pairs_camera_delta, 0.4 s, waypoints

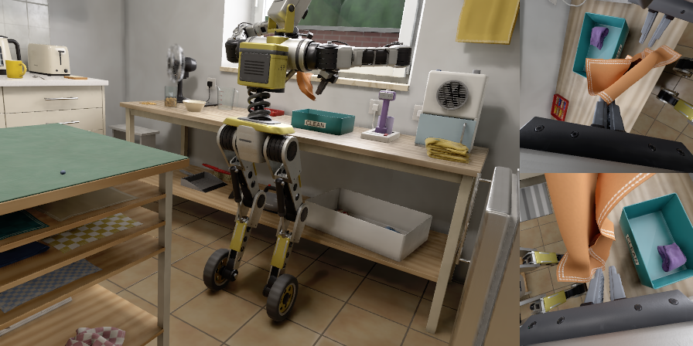R 286 -393 1882, -37 71 60, 63 -29 72, 11. L 182 -537 1923, 21 77 60, -43 62 -66, 2. Base. Camera 1121, 8 -96 -28

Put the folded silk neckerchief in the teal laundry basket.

R: position x=+26 y=+21 z=-12 rotation rx=+6.3 ry=-6.9 rz=+9.1 grip=+40 | L: position x=+0 y=+0 z=-1 rotation rx=+0.0 ry=+0.0 rz=-0.1 grip=+3
